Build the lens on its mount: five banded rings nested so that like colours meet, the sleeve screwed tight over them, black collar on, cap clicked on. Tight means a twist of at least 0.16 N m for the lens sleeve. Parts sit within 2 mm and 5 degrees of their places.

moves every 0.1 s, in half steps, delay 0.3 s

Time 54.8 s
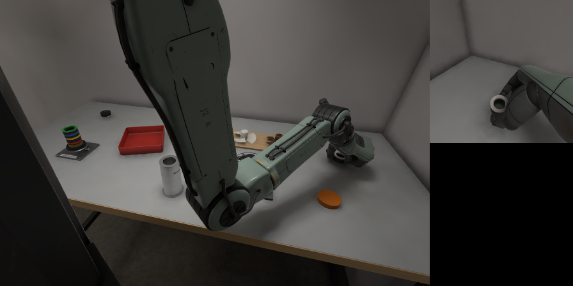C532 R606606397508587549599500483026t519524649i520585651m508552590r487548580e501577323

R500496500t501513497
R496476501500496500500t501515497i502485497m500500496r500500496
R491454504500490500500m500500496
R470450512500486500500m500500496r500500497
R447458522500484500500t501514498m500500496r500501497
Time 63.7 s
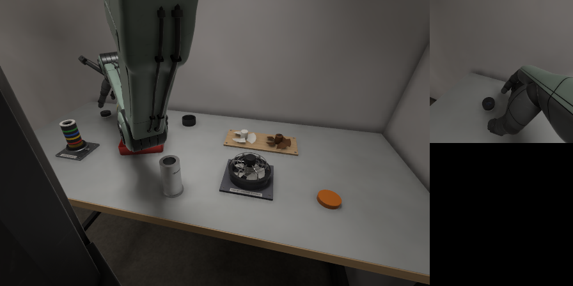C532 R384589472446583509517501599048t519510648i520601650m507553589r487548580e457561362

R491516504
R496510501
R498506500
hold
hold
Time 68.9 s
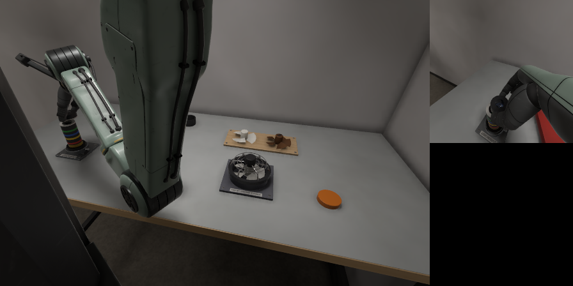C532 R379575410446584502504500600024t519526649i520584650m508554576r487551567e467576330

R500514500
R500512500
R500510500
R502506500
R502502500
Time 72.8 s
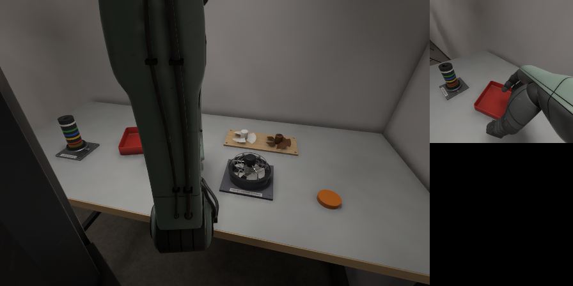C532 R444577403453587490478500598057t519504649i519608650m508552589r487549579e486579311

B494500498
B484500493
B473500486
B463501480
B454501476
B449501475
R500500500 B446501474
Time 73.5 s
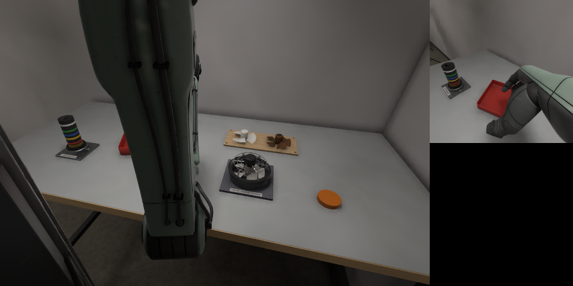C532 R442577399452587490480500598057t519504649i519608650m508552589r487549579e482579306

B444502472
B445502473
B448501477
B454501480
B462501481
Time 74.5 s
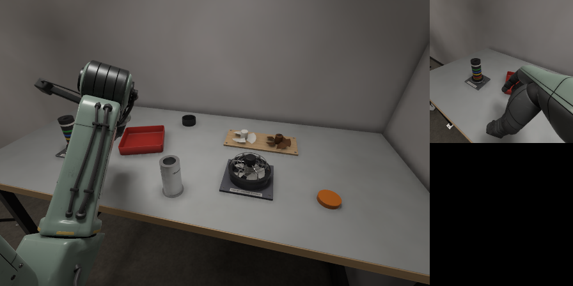C532 R420577367452588499498500600057t519504649i519608650m508552589r487549579e444579268

Rt500499500i501502500m500500502
Rt500495500i503506500m499502516
Rt500489500i507511500m498519542
Rt500486499i508510500m499555555
Rt500488499i507511499m501568541
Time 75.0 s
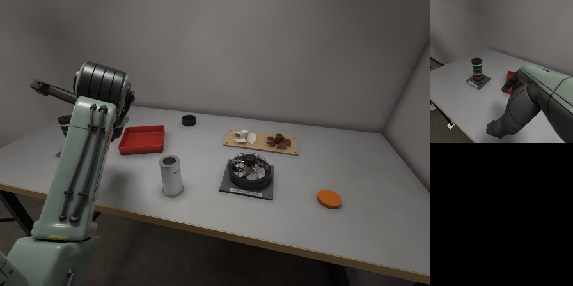C532 R420577367452587499498500600057t519504649i520608650m508552590r487549579e443579268

Ri505507499m502553516
hold
Rm501508499
Rt500502501m501500500
R514496498500500496500t500505501i500496501m500495500
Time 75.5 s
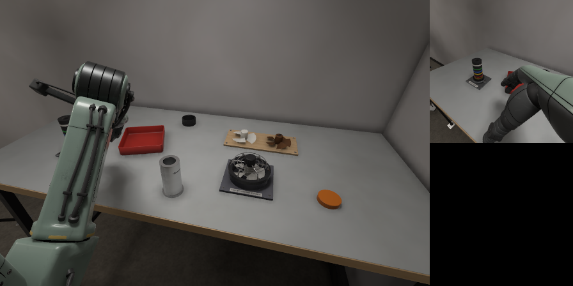C532 R420577367452588499498500600115t519487647i530625649m508621650r487549579e443579268

R538488497500500489500t500508501i500493501m500491500
R561482496500500485500t500510501i500491501m500490500
R579480493499500481500t500510500i500490500m500490500
R590480493499500477500t500511500i500490500m500489500
R593482494499498472500t500510500i500491499m500495500
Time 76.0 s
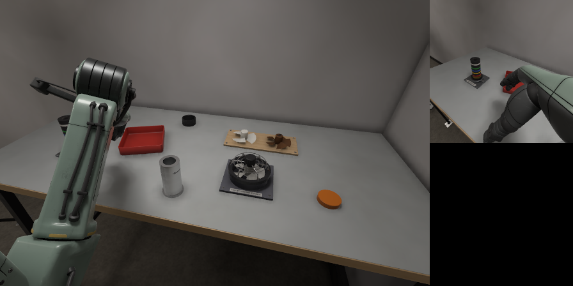C532 R424576367455589500498499600109t519493649i531621650m508619650r487549579e444579270

R590486493499498472500t500504500i500497500m500495500
R590488493499500472500t500503500i500497500m500497500
R592492492499500472500i500499500m500499500
R592496492498500475500t500508500i500495500m500497500r500500498
R581506493499500477500t500501500i500499500m500499500r500500501
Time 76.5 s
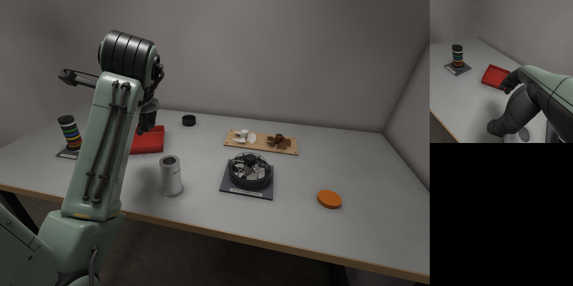C532 R449571365475597500497499600080t519507649i531607650m508607650r487549579e447578280

R565516495500500478500t500502500i500499500m500498500r500500501
R542522496500500485500t500496500m500501500
R519522499m500501500
R506518500t500498500
R502514499499500498500
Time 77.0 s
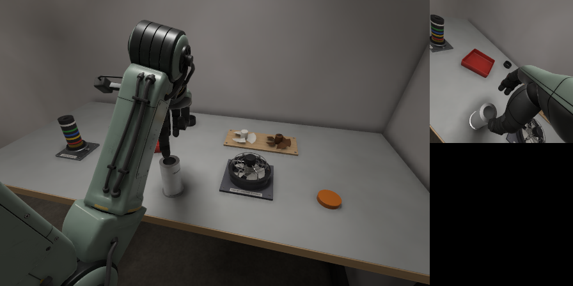C532 R473572363497600500497500600074t519511649i531604650m508603650r487549580e451578283

R500508500
Rm500499500
hold
hold
R490520497t500501500i500498500m500498500
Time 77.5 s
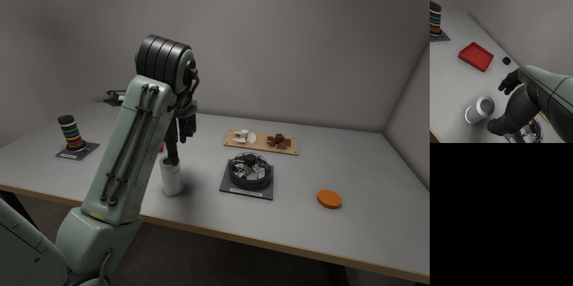C532 R475576363500600500497500600076t519509649i531604650m508604650r487549580e450578280

R483538496t500504500i500496500m500495500
R483540496i500496500m500495500
R484536498t500504500i500495500m500495500
R485534500t500504500i500495500m500495500
R487530499t500504500i500495500m500495500
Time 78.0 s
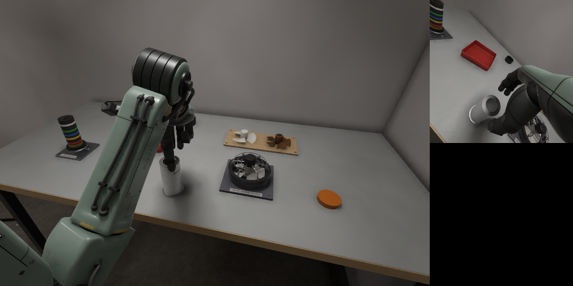C532 R473581363500600500497500600071t519511649i531601650m508600650r487549580e447579276

R493516499t500504500i500495500m500495500
Rt500504500i500495500m500495500
Rt500504500i500495500m500495500
Rt500504500i500495500m500495500
R500500500t500504500i500494500m500495500
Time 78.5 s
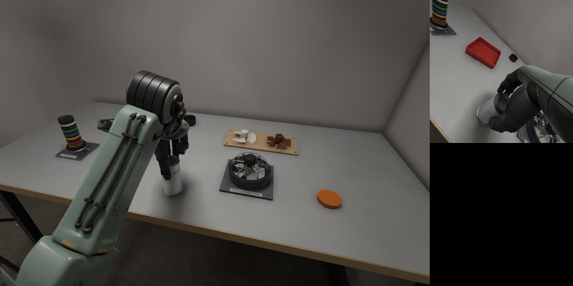C532 R470588362500600500497500600056t519517649i531593650m508592650r487549580e443579269

Rt500499500i500494500m500495500
Ri500494500m500499500
Ri500498500
Rt501510499i500498499m500497499r500500499
Rt501518498i499495499m500493498r500500496
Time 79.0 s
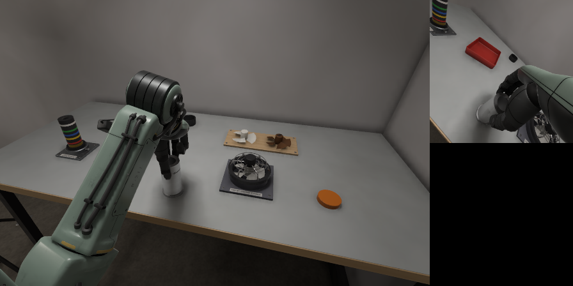C532 R470588362500600500497500600048t519518649i531584650m508586650r487549580e443579269

Rt501522496i499491498m500490497
Rr500500496
Rt501520496i499489497m499489497r500500497
R500490500r500500497e501490502
R500472500r500500497e501474502
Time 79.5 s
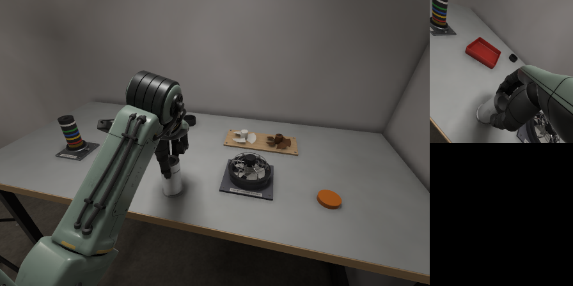C532 R470588362500600500497500600044t519522649i531585650m508586650r487549576e443579269

R500460500i499490498r500501497e501462502
R500460500e500460500
R500470500t502521496r500501497e499468498
Re499484498
R500498500
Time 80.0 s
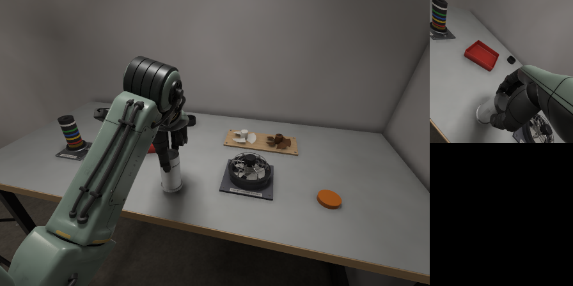C532 R470582362500600500497500600044t519521649i531584650m508585650r487549571e443574269

Rr500501498
hold
hold
R477486514500492500500
R454474530500482500500
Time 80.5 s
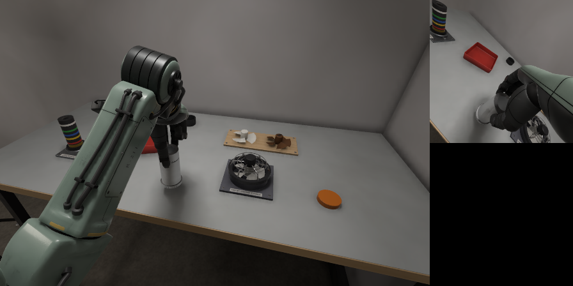C532 R470579362500600500497500600044t519522649i531584650m508585650r487551568e443570269

R436464544500474500500
R425458550500472500500
R420456552500472500500
R417456551499470503500
R419458551499470503500
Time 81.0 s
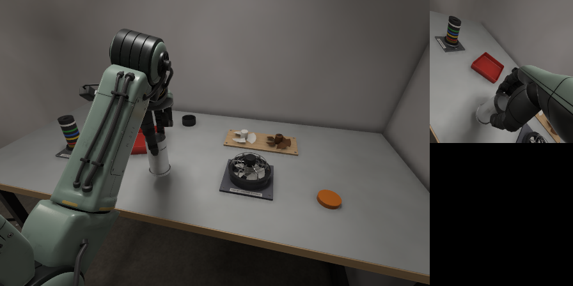C532 R459573370501600500482500598044t519522649i531584650m508585650r487551567e446570276

R422458552501468502500
R422458552501466502500
R420460552501464502500
R418460553501464502500
R418462553501466502500
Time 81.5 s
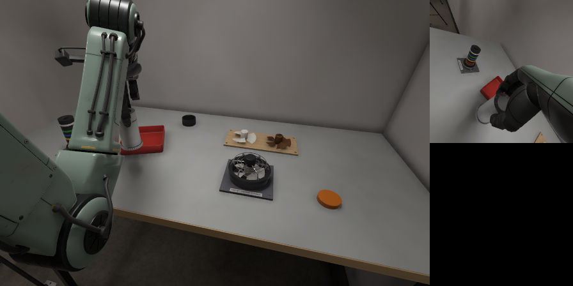C532 R434561385501600500452501588044t519522649i531584650m508585650r487551567e447565302

R418466553501466502500
R420472552501464502500
R420478552502466504500
R418484553502470504500
R415490557501472502500
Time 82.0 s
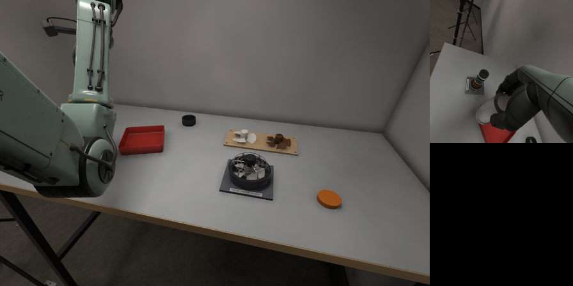C532 R414552399501600500428501569044t519522649i531584650m508585650r487551567e442557320

R415494557501472502500
R420498552501474502500
R430502546503476501500
R451504533503482503500
R470502521503488503500
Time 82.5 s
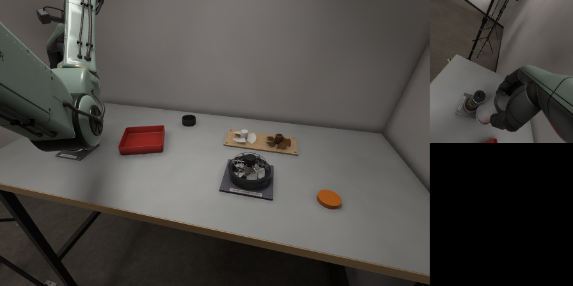C532 R388549415501600499410501543044t519522649i531584650m508585650r487551567e431542339

R483502511501494502500
R492502506501498502500
R497500503
hold
hold
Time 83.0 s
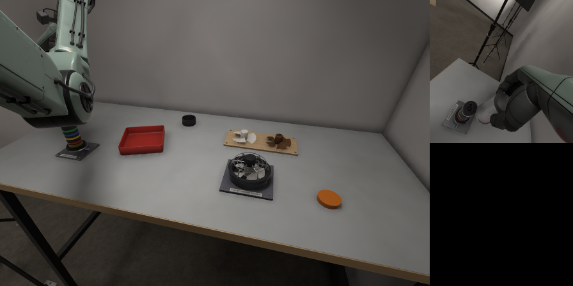C532 R380550421500600500406500533044t519522649i531584650m508585650r487551567e427537344

hold
Ri498489498m500489497r500501500
R498500496
R493502479
R490506461502498499500
R487508453
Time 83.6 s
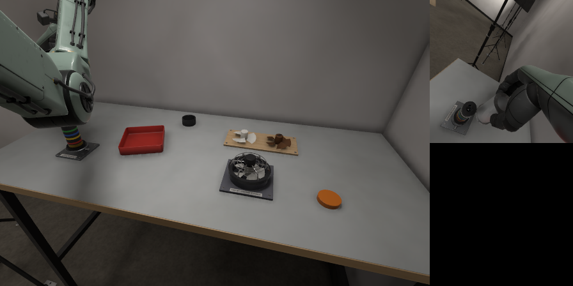C532 R379550421500600500406500533044t519521649i531584650m508585650r487552567e427537344

R487508453502500499500
R491510467
R495514483
R497514493
R499514498
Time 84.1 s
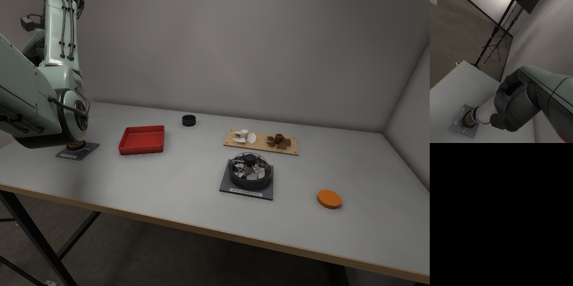C532 R377552410500600502406500533044t519521649i531584650m508585650r487552567e426543337

R500512500
R502510499
R502506499
R500502500
hold
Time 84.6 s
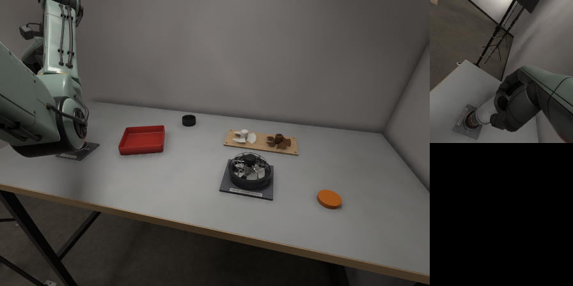C532 R376557409500600502406500533044t519521649i531584650m508585650r487552567e426546334

hold
R499504498500494500500
R501510497500486500500
R502518499500476500500
R502524499500468500500
R502528499500464500500
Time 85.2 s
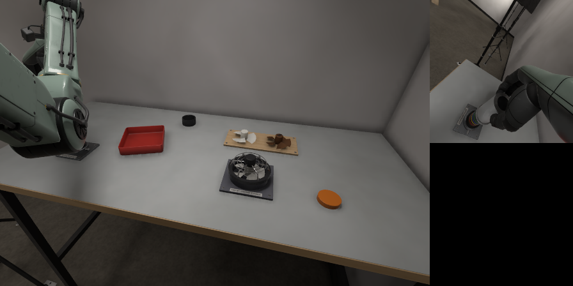C532 R376557409500600502405500531044t519521649i531584650m508585650r487552567e426546334

R500528500500464500500
R502528499500464500500
R502526499500464500500
R502528499500464500500
R502528499500464500500
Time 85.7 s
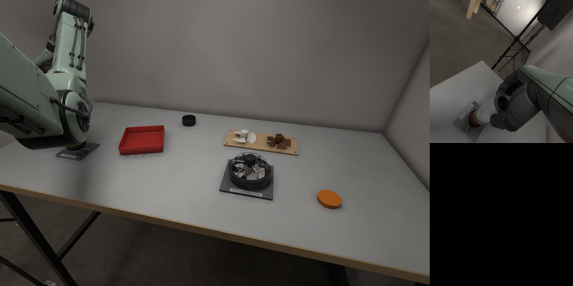C532 R376565409500600501400500502044t519521649i531584650m508585650r487552567e427543337

R499528498500462500500
R499526498500464500500
R501524497500466500500
R502520499500470500500
R500516500500480500500
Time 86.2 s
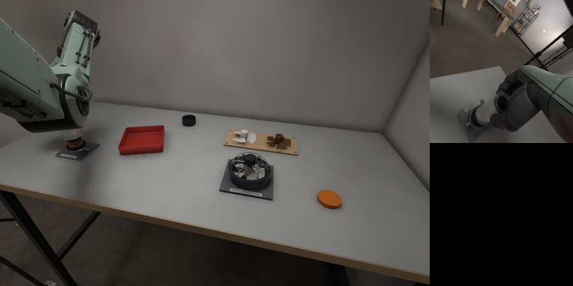C532 R376573409499600501406500466044t519521649i531584650m508585650r487552567e425537343

R500510500500492500500
R499512498
R500512500
hold
hold
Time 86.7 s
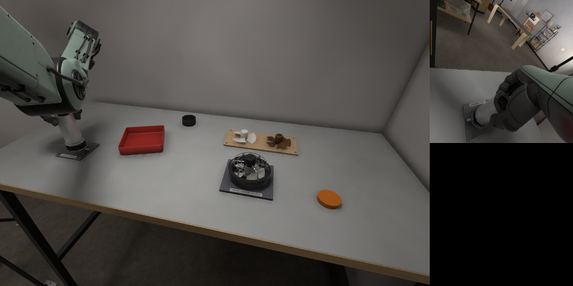C532 R377579409499600501416499446044t519521649i531584650m508585650r487552567e423532347

R499502498502526499500
R498502501502554499500
R500500500500572500500
R500502500500580500500
R498502501500582500500
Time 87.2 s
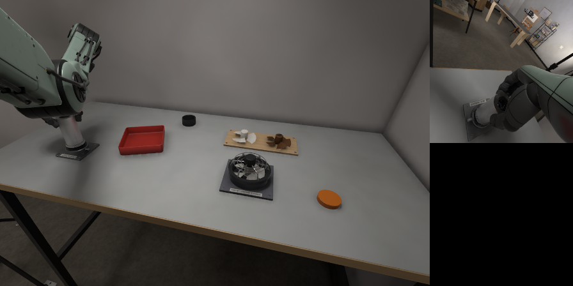C532 R377580409499600501412500453044t520521649i531583650m508584650r487552567e424535345

R498502501500584500500
R501502502503582501500
R500502500502578499500
R500502500500576500500
R501502502500574500500
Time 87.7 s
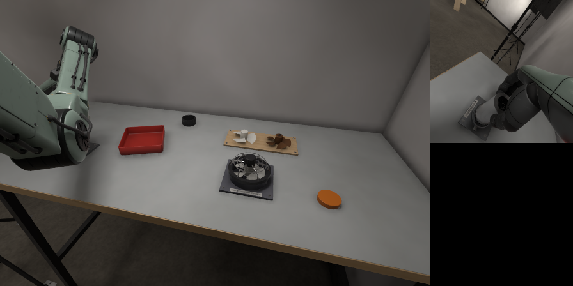C532 R376580409500600501405500533044t519521649i531583650m508585650r487552567e428553324

R501502502501572497500
R500502500501572497500
R501502502502574499500
R501502502502574499500
R503502501499574498500
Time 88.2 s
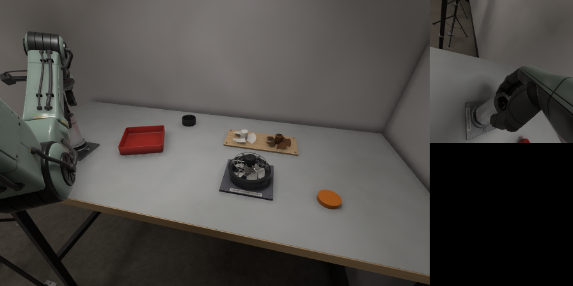C532 R376580410501600501444500583044t519521649i531583650m508585650r487552567e426558314

R503502501499576498500
R502502499499578498500
R502500499499578498500
R502502499499580498500
R502502499499582498500
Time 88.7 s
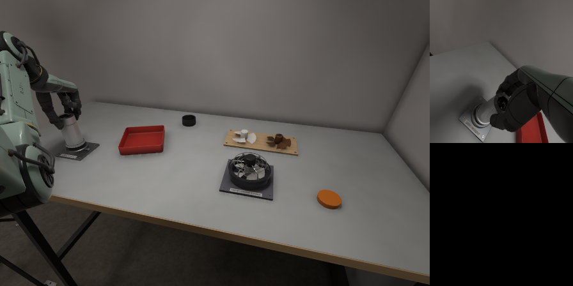C532 R377580410501600500519500598044t519521649i531583650m508585650r487552567e416556313

R502500499499578498500
R502500499497572499500
R502500499497556499500
R500500500499528498500
hold
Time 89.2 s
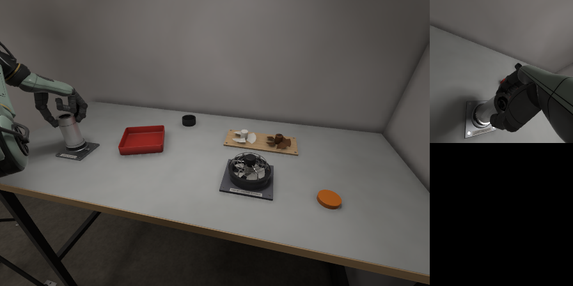C532 R377580410501600500581500558044t519521649i531583650m508585650r487552567e403545324

hold
R500500500498500501500t503518498i498491498m500491497
R500502500498502501500t501507499i499496499m500496499
R500502500500502500500t499500500i501500500m500501500
Rt499500500i500501500
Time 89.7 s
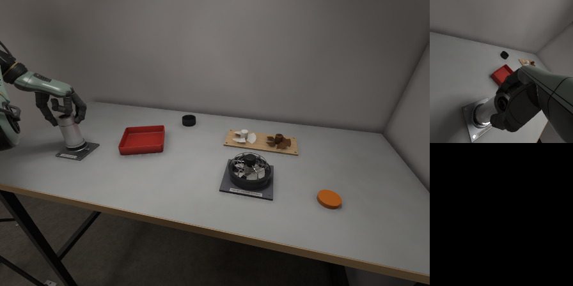C532 R378580410501600499591499542044t519521649i531583650m508585650r487552567e401542327

Rt500499500i500501500m500501500
Ri500501500m500501500
R501500497501498502500t500498500i500502500m500502500
R503498497503494503500t500495500i500507500m500507500r500499502
R502498499503472501500t501494500i500511500m500510500r500497507
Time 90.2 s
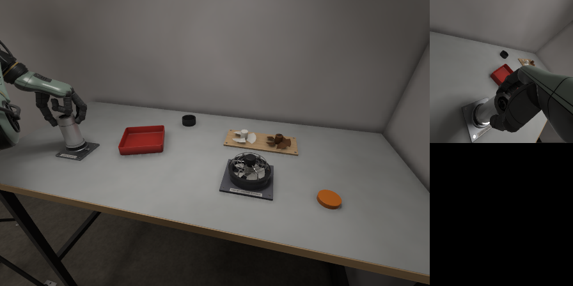C532 R378581410501600499591499541048t518519649i531585650m508586650r487552567e401541327

R500498500500446500500t501497500i500508500m500507500r500497508
R500500500500430500500t501501500r500498508
R500500500500422500500t500503500r500500505
R500500500501420502500r500500504
R499500503501420502500
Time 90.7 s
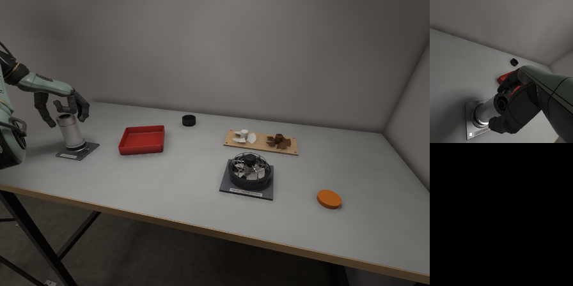C532 R377580410500600500571500571063t519514649i531596650m508596650r487549576e407550320

R498500501501422502500
R498500501501424502500
R500500500501426502500
R500500500501428502500
R500500500501428502500
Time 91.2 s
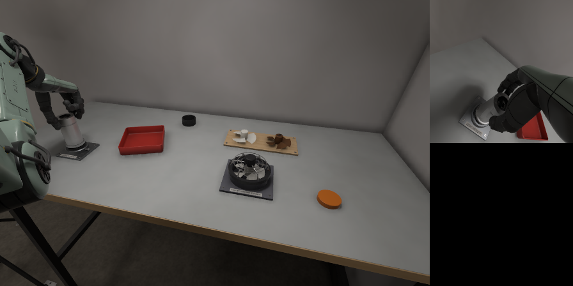C532 R377580410501600499509500600061t519516649i531596650m508596650r487548580e418557313

R500500500499428503500
R500500500499428503500
R500500500498428501500
R497500499498424501500
R499500498498422501500
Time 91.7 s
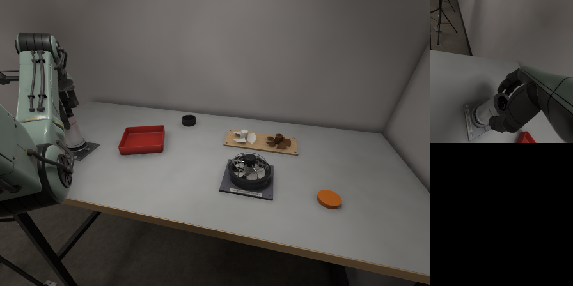C532 R377580410501600500442500582061t519516649i531596650m508596650r487549580e426558314

R502500499498422501500
R500498500498420501500
R501498497498418501500
R501498497496418502500
R501498497496420502500
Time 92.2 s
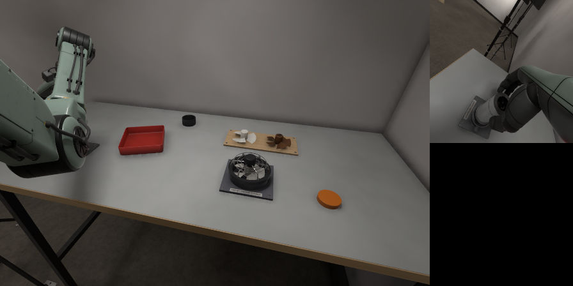C532 R376581409501600501402501521061t519516649i531596650m508596650r487549580e428551327

R501498497498428501500
R501498497500448500500
R502496499499476498500
hold
hold
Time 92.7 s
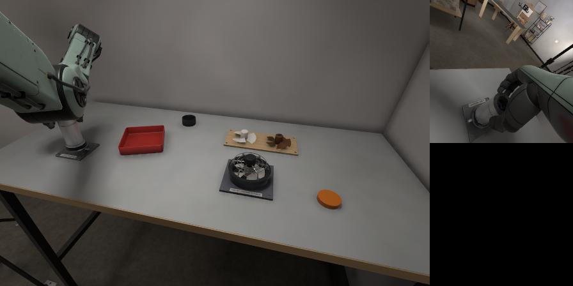C532 R376581409499600501415500448061t519516649i531596650m508596650r487549580e423533347

hold
Rt500503500i500496500m500496500
R498500501500502500500t500507500i500493500m500493500
Rt500510500i500490500m500490500
Rt500499500i500489500m500489500
R499500498m500489500
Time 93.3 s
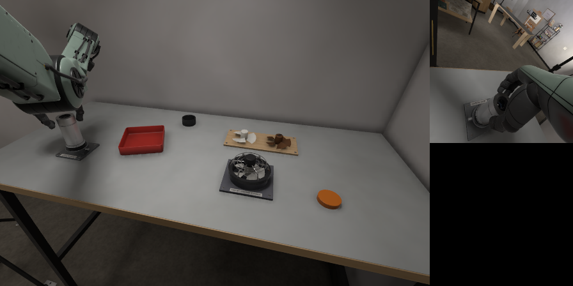C532 R376580409500600500416500446057t519518649i531594650m508594650r487549580e422531347

R499500498500506500500t500502499i500498499m500499499
R500500500500526500500t501512499i499497499m500499498r500500499
R503500501500550500500t502521497i499495498m500497497r500500496
R502500499500568500500t502524496i499492498m500493497
R500500500501578502500t503521496i499491498r500500496
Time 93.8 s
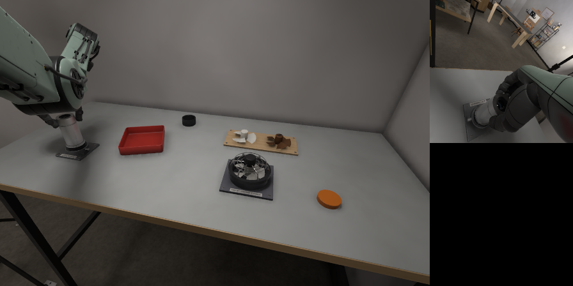C532 R376580409500600500415500448048t519517649i531584650m508583651r487549580e422532347

R498500501501582502500t503521497i499489498m500491498r500500497
R498500501500584500500r500500497
R498500501500582500500r500501497
R500500500502580499500
R500500500502578499500t504521496r500501497
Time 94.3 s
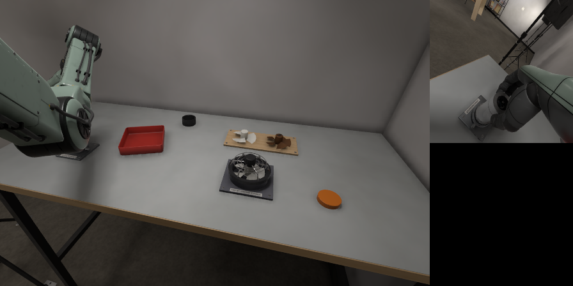C532 R376580410500600500401500517044t518521649i531584650m508585649r487549574e428550329

R500502500502576499500
R500502500502574499500t505521496r500501497
R500500500500572500500
R500500500500572500500
R500502500502574499500r500501499
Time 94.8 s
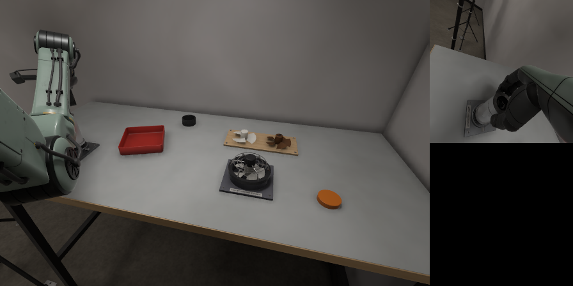C532 R377580410500600500434500575044t518521649i531584650m508584650r487550570e427557317

R498500501501574497500
R500500500499576498500
R500502500499578498500
R500500500499578498500
R500500500499580498500
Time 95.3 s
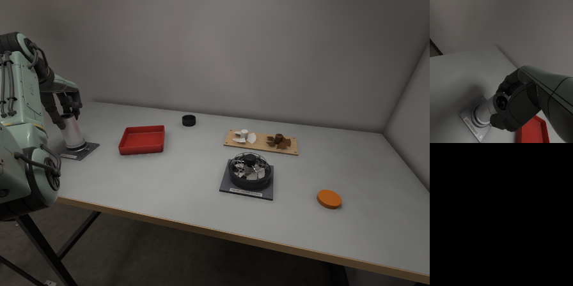C532 R377580410499600500499500600044t519521649i531584650m508584650r487551568e421558312

R500500500499582498500
R500500500499578498500
R500500500499572498500
R500500500499554498500
R501500502499526498500
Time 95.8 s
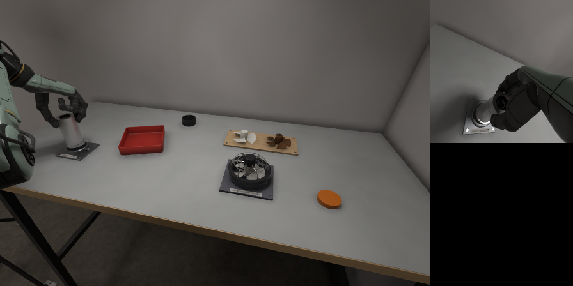C532 R378580410499600500573501568044t519521649i531584650m508584650r487551568e406548321

hold
hold
R501500502499502498500t504517497i498491498m500493498
Rt501506499i499497499m500497499
Rt499500500i500501500m500501500
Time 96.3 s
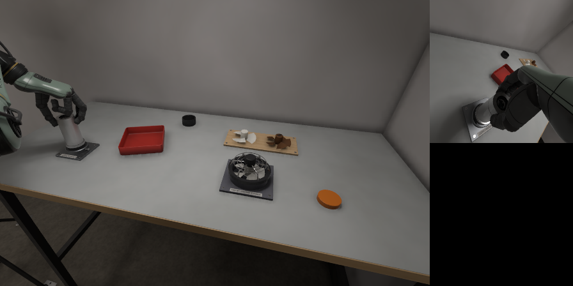C532 R378580409500600501591500542044t519521649i531584650m508584650r487551568e402543326

Rt500499500
Ri500501500m500501500
Rt501500500i500501500m500501500
Rt501499500i500503500m500503500
R500500500498494501500t501495500i500508500m500508500r500499503
R500500500498470501500t501494500i500509500m500509500r500499506
R500500500500446500500t500497500r500499506
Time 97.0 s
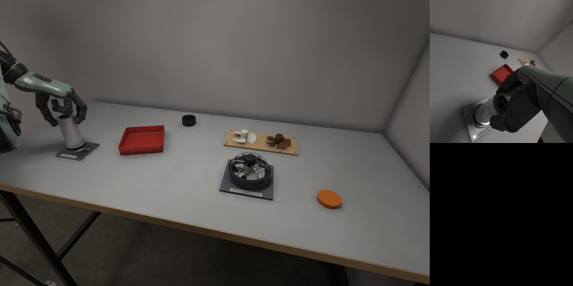C532 R378580410500600500591500541049t518518649i531586650m508586650r487551568e402543326

R500500500501430502500t500501500r500499507
R500500500501422502500t500503500r500499506
R498500501502420499500r500498505
R498500501502422499500
R498500501501422502500t500501500
